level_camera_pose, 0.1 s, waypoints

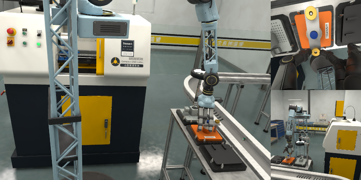R 468 691 1154, 0 100 0, -5 0 -100, 24, tips 0 -25 175, 30 108 170, 0 22 177, -30 109 169. Base. Camera 799, 4 42 91, 100 -9 0
R617673538500600500495500400024t500500500i500500500m500500500r500500500 B500500500

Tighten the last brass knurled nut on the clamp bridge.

R617673538500600500431500427010t500512496i500494504m500484495r500490506 B501500500
